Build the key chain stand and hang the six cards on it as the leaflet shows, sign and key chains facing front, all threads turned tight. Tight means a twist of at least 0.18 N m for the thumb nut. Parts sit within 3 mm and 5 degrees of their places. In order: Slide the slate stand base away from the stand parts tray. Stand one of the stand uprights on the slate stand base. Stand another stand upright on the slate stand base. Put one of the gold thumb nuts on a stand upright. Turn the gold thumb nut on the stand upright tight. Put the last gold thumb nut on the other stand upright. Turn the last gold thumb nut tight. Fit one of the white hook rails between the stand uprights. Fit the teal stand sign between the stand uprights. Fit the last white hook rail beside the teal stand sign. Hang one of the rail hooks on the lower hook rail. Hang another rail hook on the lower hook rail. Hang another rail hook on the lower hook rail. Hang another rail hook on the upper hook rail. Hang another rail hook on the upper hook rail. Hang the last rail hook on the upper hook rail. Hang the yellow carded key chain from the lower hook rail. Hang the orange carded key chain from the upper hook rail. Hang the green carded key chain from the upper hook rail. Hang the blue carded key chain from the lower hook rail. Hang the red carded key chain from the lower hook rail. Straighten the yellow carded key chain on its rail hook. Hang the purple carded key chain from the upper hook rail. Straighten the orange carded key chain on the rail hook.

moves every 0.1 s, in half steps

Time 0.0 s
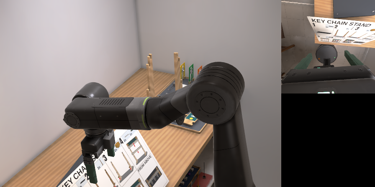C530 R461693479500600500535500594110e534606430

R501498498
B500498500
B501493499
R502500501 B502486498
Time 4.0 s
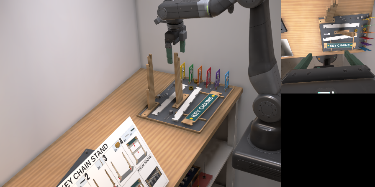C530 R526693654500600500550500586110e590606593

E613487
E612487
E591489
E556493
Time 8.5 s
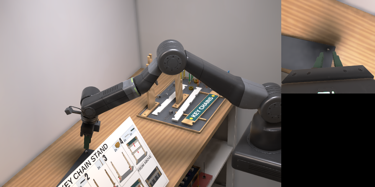C530 R426758592479598502508500600030e518655577

R498520501
R494534502
R492540503
R494534502
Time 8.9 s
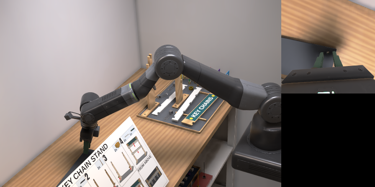C530 R424766592480598502508500600030e515660577

R498522501
R500508500
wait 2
R503496500500500500470
hold
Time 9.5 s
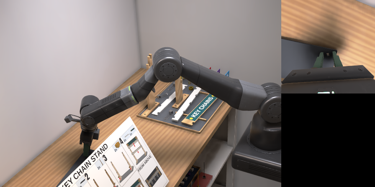C530 R424768592480598502508500600030e514662577

hold
hold
hold
hold
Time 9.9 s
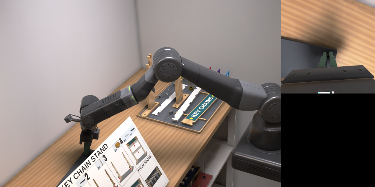C530 R424768592480598502508500600009e514662577

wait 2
R503498508
R504498518
R507498535
R510498555
R513498571503502500500
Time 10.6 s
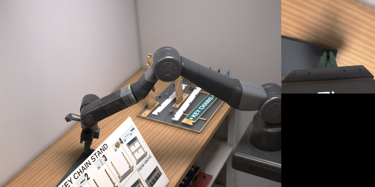C530 R424768594480598500507501600009e514662579

R513498579
R515498577503504500500
R515498577
R514498576
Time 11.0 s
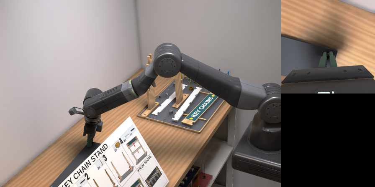C530 R426768607479598500508501600009e515661586

R514498576
R514498576
R515498577504504499500
R515498574
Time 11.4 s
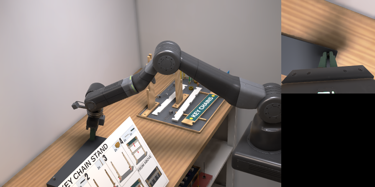C530 R428768618480598501509501600009e515662592

R515498574503504500500
R514498576
R515496577503504500500
R516496576
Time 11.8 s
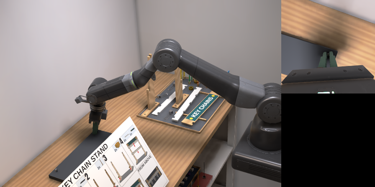C530 R429768628479598500510502600009e515663599

R518496578506504501500
R516496576504504499500
R516496576504506499500
R515496577
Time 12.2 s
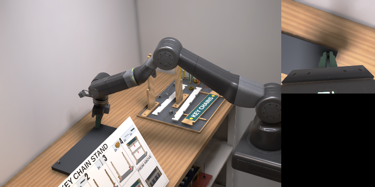C530 R431768639479598500511502599009e516664605

R516496576
R516496576503504500500
R518496575503506500500
R519496576504506499500
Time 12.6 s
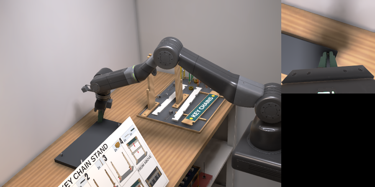C530 R433768652479598501514502599009e517666611

R519496576504506499500
R519496576504508499500
R520496574
R521496575506506501500
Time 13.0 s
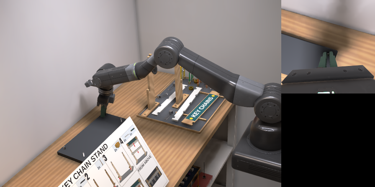C530 R436768663480598501516502599009e518669617

R522496577506506501500
R524496575504506499500
R525496574504506499500
R528496575504506499500
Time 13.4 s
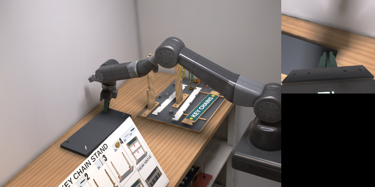C530 R438768672479598502518502598009e519672623

R528496575504506499500
R527496573504506499500
R525496567503506500500
R522496557
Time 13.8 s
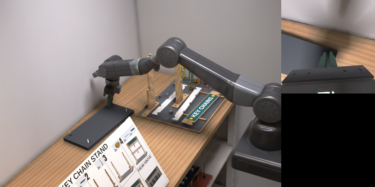C530 R442768684479598502521502598009e521675629

R519496544
R513496530
hold
hold
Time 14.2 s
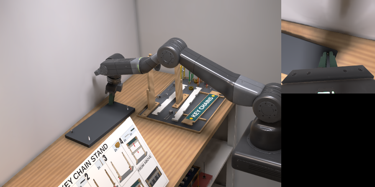C530 R443768688479598503522502598009e521676631

R510496515
hold
R507496512
R506496508
R504496502500500500521
hold
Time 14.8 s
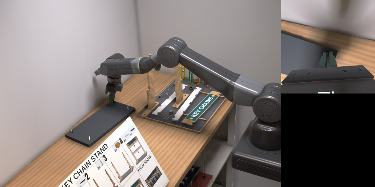C530 R443768689479598503522501598009e522676631

hold
hold
hold
hold
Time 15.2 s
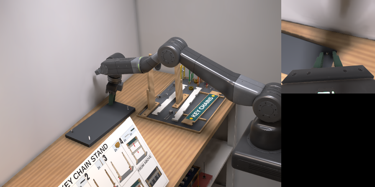C530 R444768689479598503522501598030e522676631

hold
hold
hold
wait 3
R502500496
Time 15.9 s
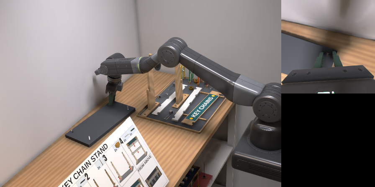C530 R444768689480598503522501598030e522676631

hold
hold
hold
R506480498
